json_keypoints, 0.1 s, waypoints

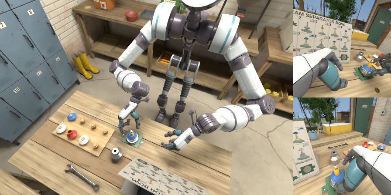R 702 -136 90, 40 38 -83, 72 -69 3, 47, tips 21 12 153, 21 104 155, 9 54 93. L 679 81 94, -1 -70 -71, -100 1 0, 19, tips 21 -30 153, 22 -85 155, 9 -54 93. Base. Camera 1013 90 899, -56 -23 -79, -40 92 2
{"right": {"points": [653.2, -181.7, 190.4, 677.5, -113.1, 89.3, 725.6, -159.5, 91.5], "thumb": [21.2, 11.8, 153.4], "index": [21.1, 104.0, 154.7], "middle": [8.9, 54.3, 92.9]}, "left": {"points": [680.5, 165.0, 179.1, 659.7, 81.0, 93.6, 698.9, 80.5, 93.6], "thumb": [21.1, -30.3, 153.2], "index": [22.4, -85.4, 154.9], "middle": [8.8, -54.3, 92.7]}, "base": [0.0, 0.0, 0.000]}

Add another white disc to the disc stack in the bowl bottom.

{"right": {"points": [649.6, -209.1, 213.9, 673.6, -140.0, 113.0, 721.7, -187.0, 114.7], "thumb": [21.2, 11.7, 153.4], "index": [21.2, 104.9, 154.6], "middle": [8.9, 54.3, 93.0]}, "left": {"points": [680.4, 163.9, 179.4, 659.6, 80.0, 93.9, 698.8, 79.6, 93.8], "thumb": [21.2, -30.2, 153.2], "index": [22.2, -85.2, 154.8], "middle": [8.8, -54.2, 92.8]}}
